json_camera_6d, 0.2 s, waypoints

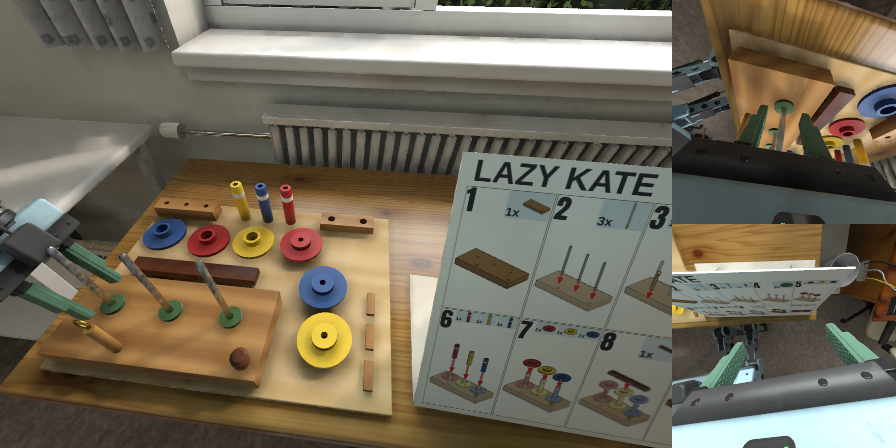R 409 -25 116, 0 69 72, 100 -4 3, 110. L -320 92 380, 43 66 62, 11 -72 69, 44. Base. Head -3 46. Camera 409, 0 -69 -72
{"right": {"position": [0.409, -0.025, 0.116], "rotation": [-0.049, -0.722, 0.690, 0.999, -0.036, 0.034], "gripper": 0.110}, "left": {"position": [-0.320, 0.092, 0.380], "rotation": [-0.897, 0.225, 0.381, 0.110, -0.720, 0.685], "gripper": 0.044}, "base": [0.000, 0.000, 0.000], "head": [-0.048, 0.807]}

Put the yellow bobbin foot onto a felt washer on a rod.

{"right": {"position": [0.410, -0.025, 0.116], "rotation": [-0.049, -0.722, 0.690, 0.999, -0.035, 0.034], "gripper": 0.110}, "left": {"position": [-0.335, 0.059, 0.358], "rotation": [-0.899, 0.236, 0.370, 0.093, -0.721, 0.686], "gripper": 0.044}, "base": [0.000, 0.000, 0.000], "head": [-0.049, 0.807]}
